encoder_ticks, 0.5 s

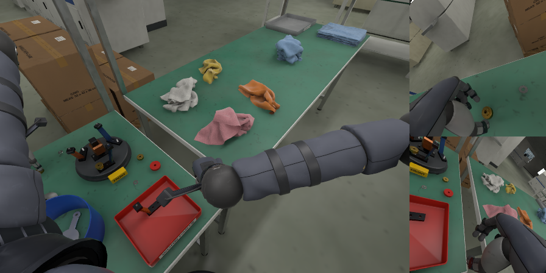R joints 93 2 -109 119 43 -74 95, 363 119 949, 3 -2 -100, 82 57 1, 36, tips 15 21 124, 24 72 125, 6 72 125, -10 40 66, -21 40 59. L joints -66 136 -45 88 164 8 59, 266 743 859, 0 -1 -100, 3 -100 1, 23, tips 15 -20 124, 15 -73 125, 6 -44 74, -10 -40 66, -21 -39 60. Torso joints 730. Base. Head 20 48. Camera 124 27 1440, 63 23 -74, 34 -94 0
3104,2071,807,3407,2540,1210,3125,36,15,21,124,24,72,125,6,72,125,-10,40,66,-21,40,59,1300,3592,1542,3054,3919,2142,2715,23,15,-20,124,15,-73,125,6,-44,74,-10,-40,66,-21,-39,60,730,0,0,2048,2277,2593

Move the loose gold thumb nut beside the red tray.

3103,2072,807,3406,2540,1211,3124,36,15,21,124,24,72,125,6,72,125,-10,40,66,-21,40,59,1314,3542,1544,3062,3772,2267,2663,23,15,-20,124,15,-73,125,6,-44,75,-10,-40,67,-21,-39,60,731,0,0,2048,2276,2593
